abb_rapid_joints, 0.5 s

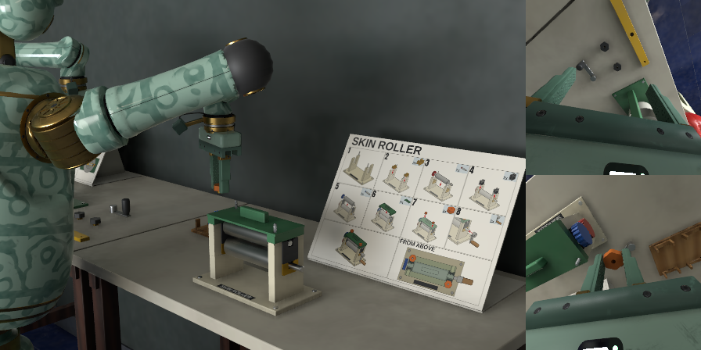R joints 129 44 -118 116 -100 89 -127, 451 -197 182, 0 2 -100, 26 97 2, 28. L joints 140 66 -117 124 143 -108 134, 400 298 233, 0 -1 -100, -71 70 -1, 110. Torso joints 272. Base. Camera -495 -1299 547, 68 70 -23, 71 -70 -1
T_ROB_R: MoveAbsJ [128.9,44.4,-117.6,115.6,-100.4,89.0,-127.0], vmax, fine, tool0;
T_ROB_R: g_MoveTo 27.9;
T_ROB_L: MoveAbsJ [139.5,66.4,-117.0,124.0,142.7,-108.2,133.7], vmax, fine, tool0;
T_ROB_L: g_MoveTo 110.0;
Set_torso [271.7];
Set_base [0.0,0.0,0.0];

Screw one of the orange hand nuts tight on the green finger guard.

T_ROB_R: MoveAbsJ [137.8,54.6,-121.6,117.1,-100.5,96.8,-148.1], vmax, fine, tool0;
T_ROB_R: g_MoveTo 0.0;
